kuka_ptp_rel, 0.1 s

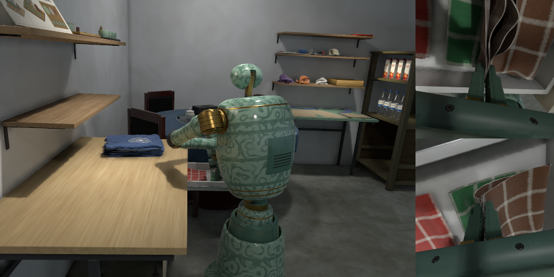R joints 80 25 -92 77 104 -103 -58, 527 -172 680, -12 -16 -98, -56 -80 21, 4. L joints 76 8 -101 96 90 -81 81, 363 -63 676, -11 -18 -98, -55 -81 21, 4. Torso joints 220. Base. Camera -1005 1105 1397, 77 -59 -26, -60 -80 5

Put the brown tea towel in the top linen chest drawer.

R: PTP_REL {A1 -0.14, A2 -1.40, A3 -0.19, A4 -2.16, A5 0.51, A6 -0.64, A7 -0.46}
R: GRIP(2.6)
L: PTP_REL {A1 -0.60, A2 0.81, A3 0.47, A4 -0.23, A5 -0.17, A6 1.07, A7 -1.65}
L: GRIP(1.3)
